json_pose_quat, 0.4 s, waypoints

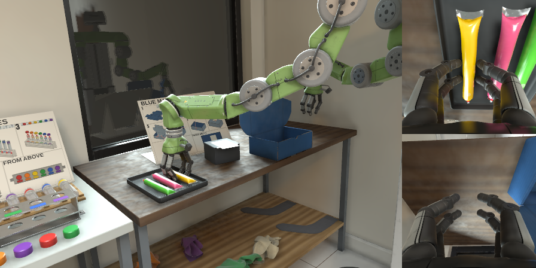R 507 -361 136, 16 0 -99, 1 100 0, 31, tips 19 -24 147, 18 23 146, -18 24 147, -18 -23 147. L 552 439 19, 1 0 -100, 1 100 0, 27, tips 18 21 147, 18 -22 146, -18 -22 147, -18 22 147. Base. Camera -329 1006 426, 76 -60 -24, -63 -78 -7
{"right": {"position": [0.507, -0.361, 0.136], "rotation": [0.081, 0.006, 0.997, -0.001], "gripper": 0.031, "thumb": [0.019, -0.024, 0.147], "index": [0.018, 0.023, 0.146], "middle": [-0.018, 0.024, 0.147], "ring": [-0.018, -0.023, 0.147]}, "left": {"position": [0.552, 0.439, 0.019], "rotation": [0.004, 0.004, 1.000, 0.002], "gripper": 0.027, "thumb": [0.018, 0.021, 0.147], "index": [0.018, -0.022, 0.146], "middle": [-0.018, -0.022, 0.147], "ring": [-0.018, 0.022, 0.147]}, "base": [0.000, 0.000, 0.000]}

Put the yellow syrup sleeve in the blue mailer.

{"right": {"position": [0.507, -0.361, 0.137], "rotation": [0.081, 0.006, 0.997, -0.002], "gripper": 0.032, "index": [0.018, 0.024, 0.147], "ring": [-0.018, -0.024, 0.147]}, "left": {"position": [0.551, 0.438, 0.016], "rotation": [0.002, 0.004, 1.000, 0.000], "gripper": 0.002, "thumb": [0.018, 0.011, 0.143], "index": [0.018, -0.007, 0.142], "middle": [-0.018, -0.007, 0.142], "ring": [-0.018, 0.006, 0.142]}}
